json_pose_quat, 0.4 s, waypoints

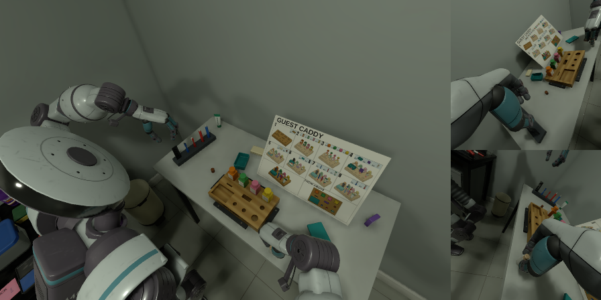R 427 -363 850, 0 0 -100, 27 96 0, 5, tips 22 39 154, 24 74 155, 9 54 93. L 482 203 1053, 0 -1 -100, -81 58 0, 38, tips 22 -29 153, 33 -87 155, 9 -87 155. Camera 221 -454 1634, 45 50 -74, 63 -76 -13
{"right": {"position": [0.427, -0.363, 0.850], "rotation": [0.000, 0.136, 0.991, -0.002], "gripper": 0.005, "thumb": [0.022, 0.039, 0.154], "index": [0.024, 0.074, 0.155], "middle": [0.009, 0.054, 0.093]}, "left": {"position": [0.482, 0.203, 1.053], "rotation": [0.000, 0.456, -0.890, 0.003], "gripper": 0.038, "thumb": [0.022, -0.029, 0.153], "index": [0.033, -0.087, 0.155], "middle": [0.009, -0.087, 0.155]}}

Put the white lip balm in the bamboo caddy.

{"right": {"position": [0.428, -0.362, 0.856], "gripper": 0.000, "thumb": [0.023, 0.053, 0.149], "index": [0.026, 0.061, 0.150], "middle": [0.009, 0.054, 0.087]}, "left": {"position": [0.482, 0.204, 1.053], "middle": [0.009, -0.088, 0.155]}}
